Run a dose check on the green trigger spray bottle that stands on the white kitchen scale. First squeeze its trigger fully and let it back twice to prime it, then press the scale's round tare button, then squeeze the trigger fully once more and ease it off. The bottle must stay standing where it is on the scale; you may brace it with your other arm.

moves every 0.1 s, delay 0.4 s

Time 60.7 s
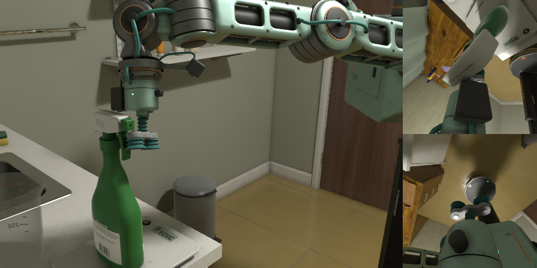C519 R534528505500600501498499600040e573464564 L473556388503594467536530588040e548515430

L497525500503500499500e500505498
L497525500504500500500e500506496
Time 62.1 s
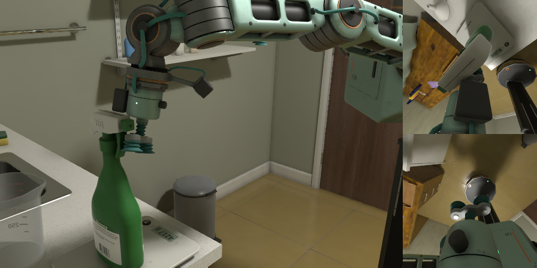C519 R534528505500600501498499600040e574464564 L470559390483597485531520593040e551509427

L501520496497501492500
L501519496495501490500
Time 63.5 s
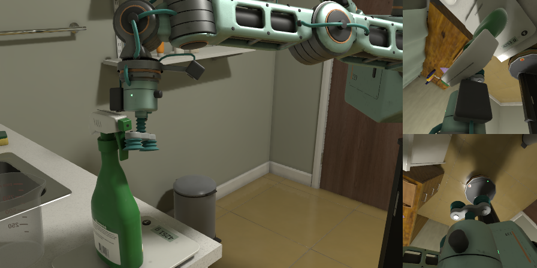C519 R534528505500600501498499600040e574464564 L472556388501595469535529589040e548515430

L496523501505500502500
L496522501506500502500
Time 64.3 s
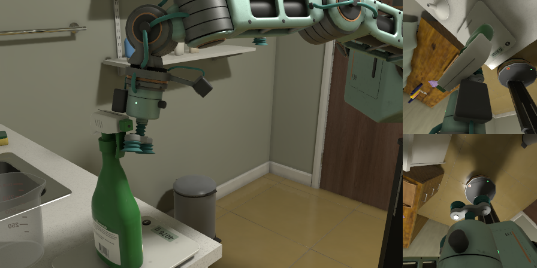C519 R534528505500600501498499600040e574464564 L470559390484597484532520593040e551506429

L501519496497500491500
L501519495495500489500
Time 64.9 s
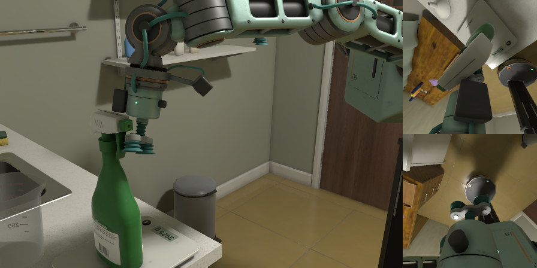C519 R534528505500600501498499600040e574464564 L471558390487597481531522592040e550507429

L501517496493501487500
L501517496494500488500
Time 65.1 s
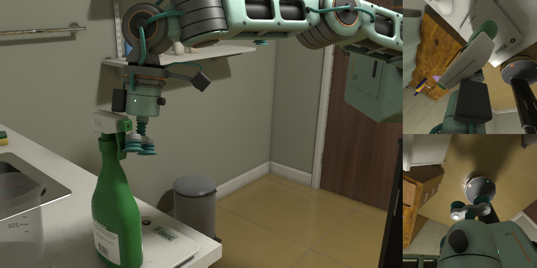C519 R534528505500600501498499600040e574464564 L472558389491597477532524591040e549509430

L502513497496500491500
L502508498498500494500
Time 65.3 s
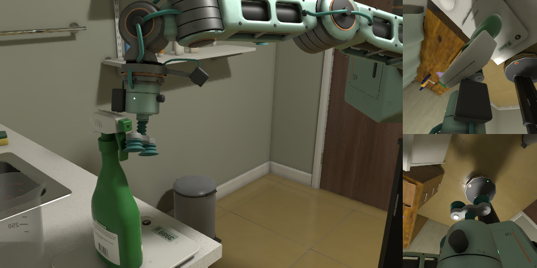C519 R534528505500600501498499600040e574464564 L472557388496596473533527590040e549511430

L501503499499500496500
L501499501500500498500
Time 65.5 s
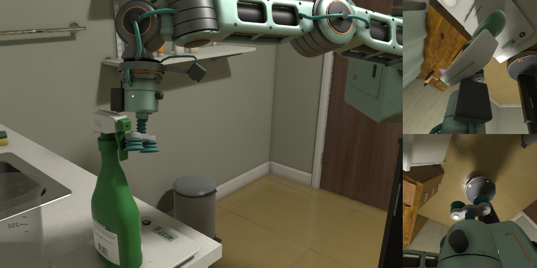C519 R534528505500600501498499600040e574464564 L472556388500595469535529589040e548513430

L504499499503500503500
L508499496506500506500
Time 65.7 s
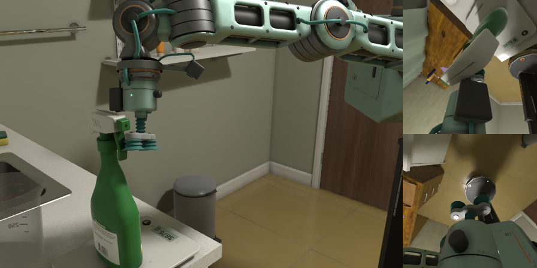C519 R534528505500600501498499600040e574464564 L473556388502595468536529589040e548514430

L514499490506500506500
L519500487505500505500
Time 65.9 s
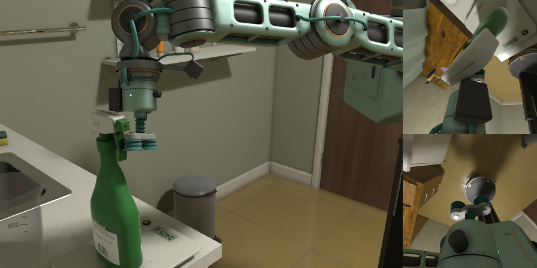C519 R533529505501600501498499600040e574464564 L472556387502595469536529589040e548513431

L523503498504498504500
L526505514502496504500
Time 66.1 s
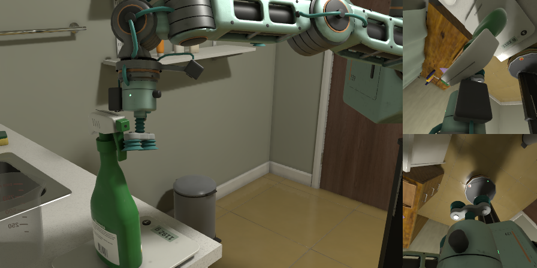C519 R532529504501600501498499600040e574464564 L472556387500596471535527589040e549509431

L527508530502492506500
L524512539502489509500
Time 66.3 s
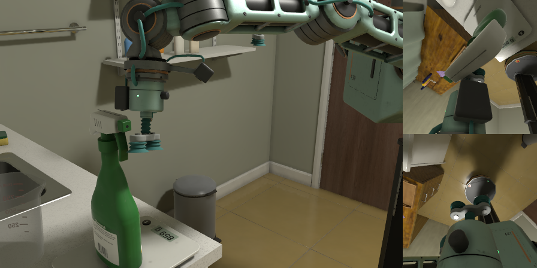C519 R532529505501600501498499600040e574464564 L475556385495597475534525591040e551504430

L515520541502487510500
L505528539503487510500
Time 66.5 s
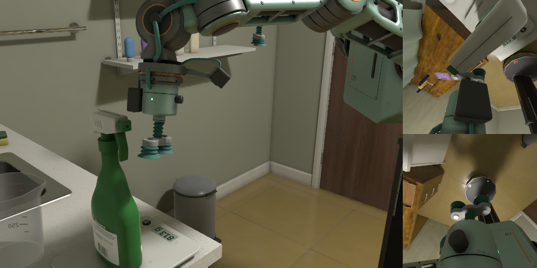C519 R533529504501600501498499600040e574464564 L480557384492597478532523592040e552498433

L495534535503487510500e495509536
L487537533503488510500
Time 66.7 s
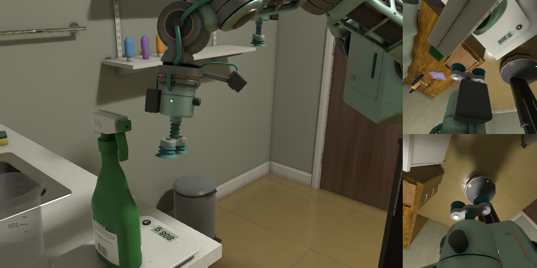C519 R532529504501600501498499600040e574464563 L486558390489597479526524594040e552491446

L481538529503488510500
L477538524502488511500
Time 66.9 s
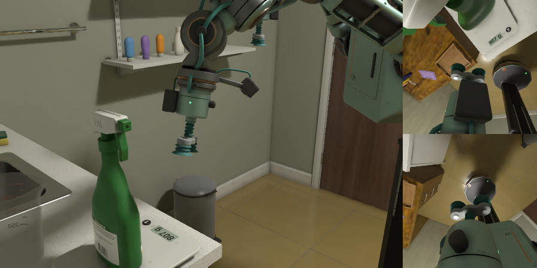C519 R533528505501600501498499600040e574464563 L490562399482596478515524596040e552487460

L474540515502488511500
L473540507503488510500
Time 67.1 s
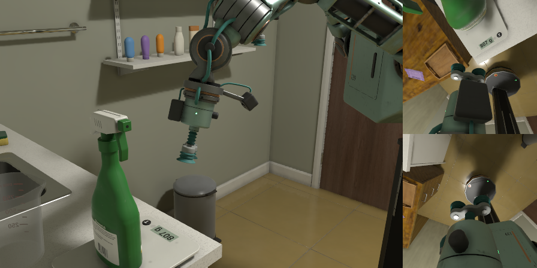C519 R533529504501600501498499600040e574464563 L489569407477595479504523597040e551489468

L474536499503489509500
L478530494502491508500
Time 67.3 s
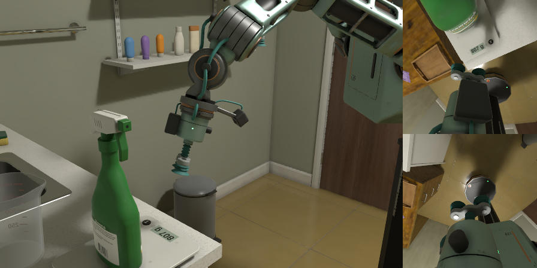C519 R532529504501600501498499600040e574464563 L485577413472593478493521598040e549493472

L484521493501495506500
L490513494500498503500
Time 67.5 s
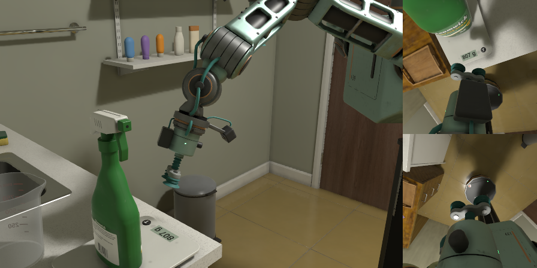C519 R532529505501600501498499600040e574464564 L479586417467591476482519597040e547498473

L496505496
L499501499
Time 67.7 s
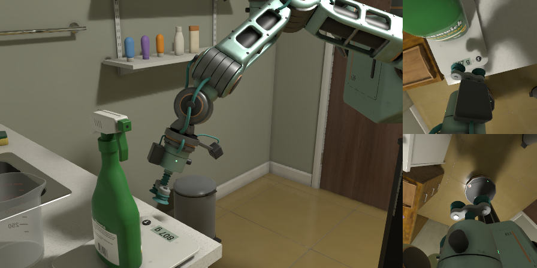C519 R532529505501600501498499600040e574464564 L474594417463589475473515595040e544504471

hold
hold
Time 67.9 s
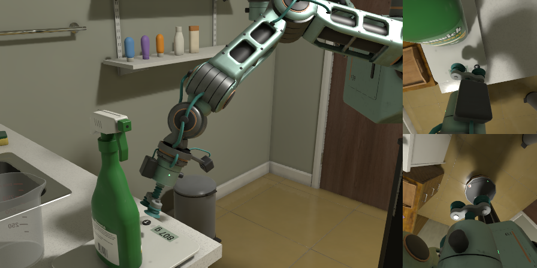C519 R532529504501600501498499600040e574464564 L470599416460588474468513594040e542509469

L499505499
L498510497
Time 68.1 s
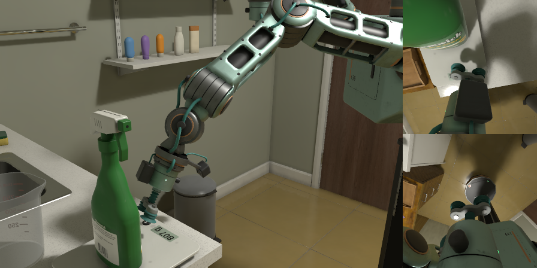C519 R532529504501600501498499600040e574464564 L469601415460588474467513594040e542511467

L497511497
R500500500 L496510497
L496509497
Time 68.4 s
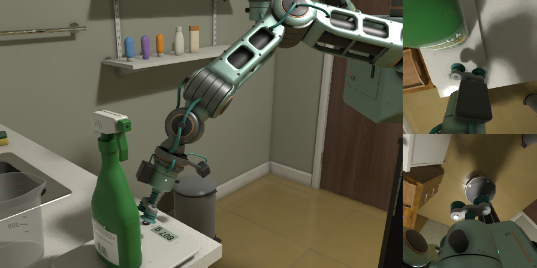C519 R532529505501600501498499600040e574464564 L469601415459588474467513594040e542511467

L497507498
L498505499
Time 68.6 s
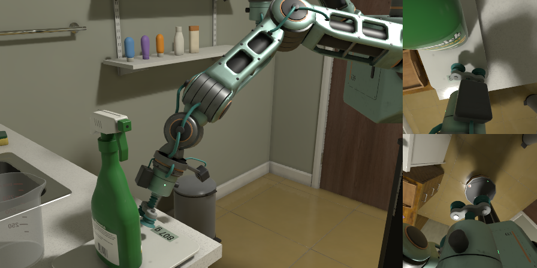C519 R532529505501600501498499600040e574464564 L468603414459588474467513594040e541513466

L499504499
hold
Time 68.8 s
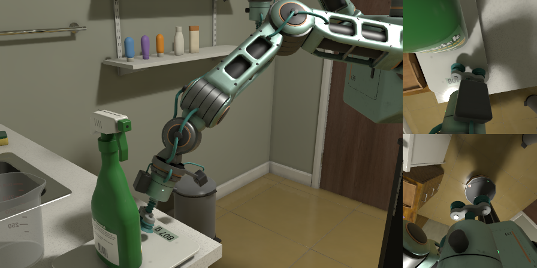C519 R532529504501600501498499600040e574464564 L467606413460588474467513594040e541515465

hold
L502496502
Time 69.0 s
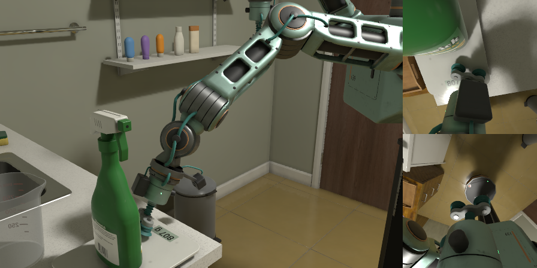C519 R532529505501600501498499600040e574464564 L466607413459588474467513594040e541516464

L504491503
L507485504
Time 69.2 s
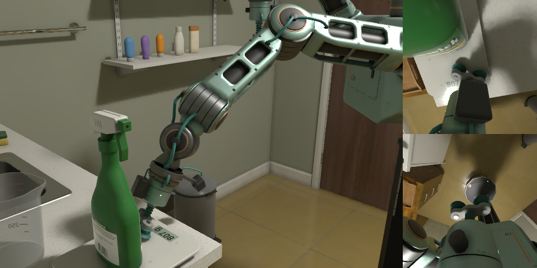C519 R532529505501600501498499600040e574464564 L466608413459588474467513594040e540517463

L510480506e504483514
L516474508500499499500
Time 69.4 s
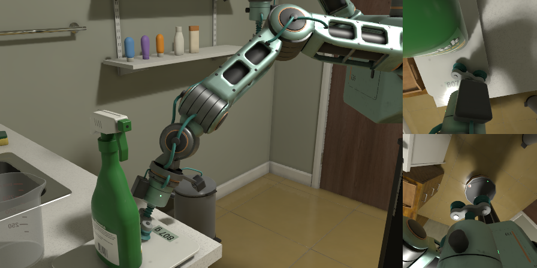C519 R532529504501600501498499600040e574464564 L466608413459588474467512594040e540517463

L522469508501498497500
L528464501502497495500
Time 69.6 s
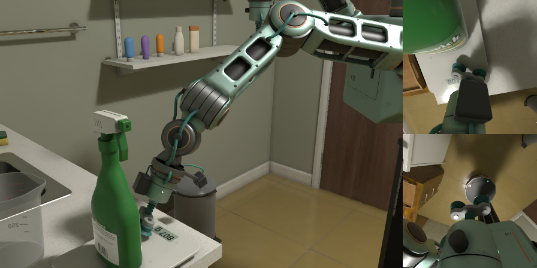C519 R532529505501600501498499600040e574464564 L467605413459588474467513594040e541515465

L531461494502497494500
L530460485502497493500
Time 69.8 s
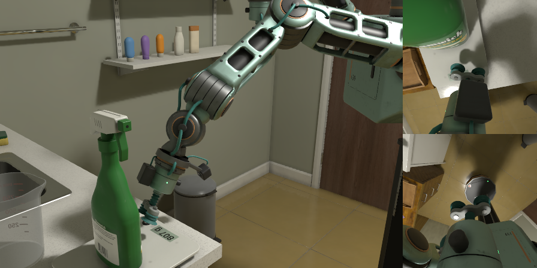C519 R532529504501600501498499600040e574464564 L470600415459588474467513594040e542511468

L528461478502497493500
L525463473503497493500
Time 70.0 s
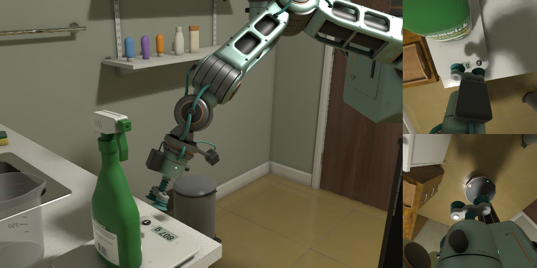C519 R532529505501600501498499600040e574464564 L475593417462589474466513593040e544505471

L522464469503497493500
L517465464502497493500
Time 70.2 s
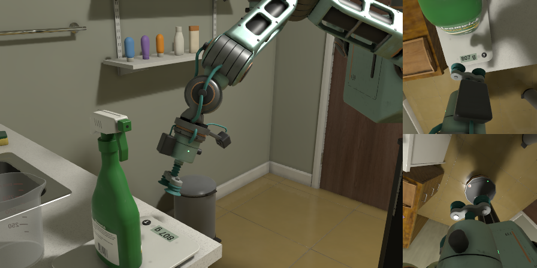C519 R532529505501600501498499600040e574464564 L482584415466591474464513593040e547497473

L512468461502497493500
L504471458502497493500
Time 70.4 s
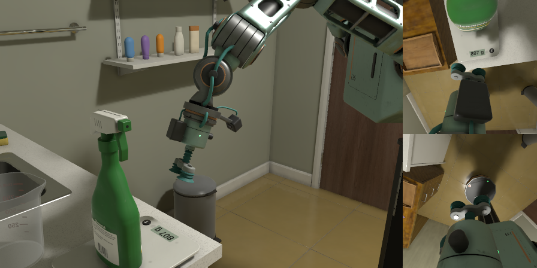C519 R532529505501600501498499600040e574464564 L488576410471593475463513592040e550490471

L495475457502498493500
L487484461502498494500
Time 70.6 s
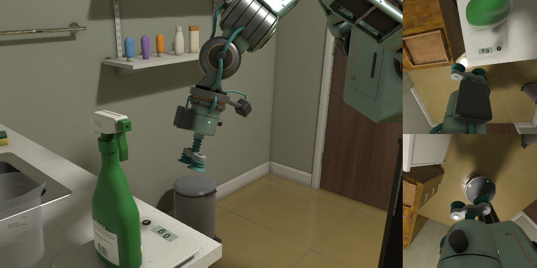C519 R532529505501600501498499600040e574464564 L492568402476594477462513591040e553485466

L482491469501498496500
L483495479501498498500
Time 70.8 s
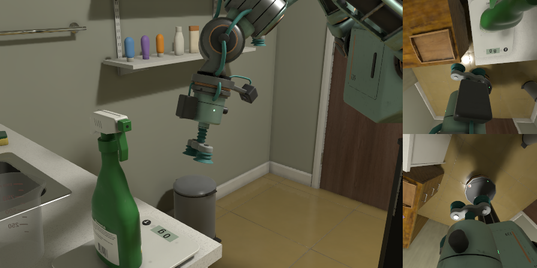C519 R532529505501600501498499600040e574464564 L494561394482596478460513591040e555482458

L487498488500499499500
L494499495
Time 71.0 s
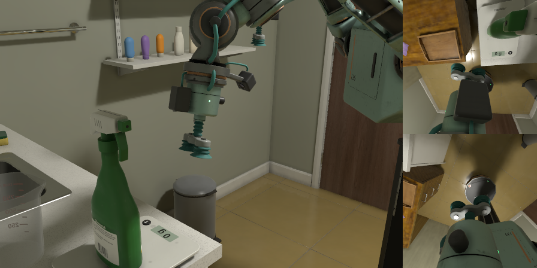C519 R533529505501600501498499600040e574464564 L492556384487597479460514590040e556483447

hold
hold
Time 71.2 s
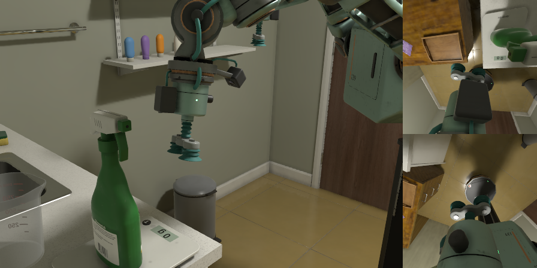C519 R532529504501600501498499600040e574464564 L488555378490598480459514590040e556488436

hold
L497501502499505499500
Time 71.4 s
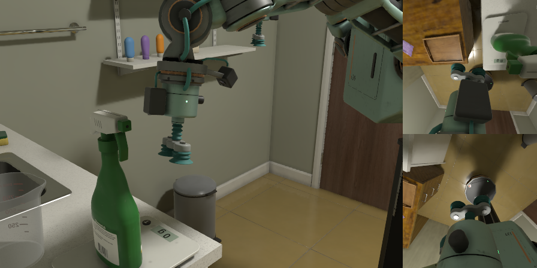C519 R532529504501600501498499600040e574464564 L486554376491598480458514590040e556492430

L494501504499511497500
L493501505498514496500
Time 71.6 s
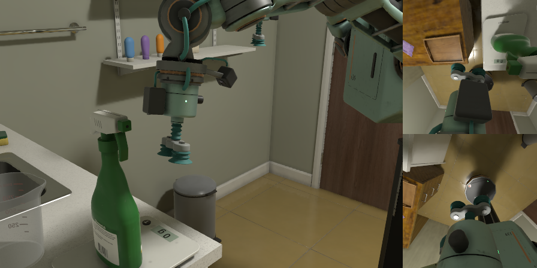C519 R532529505501600501498499600040e574464564 L486554376491598480458515590040e556493430

L492501506498516496500
L491501507498517496500e496515494
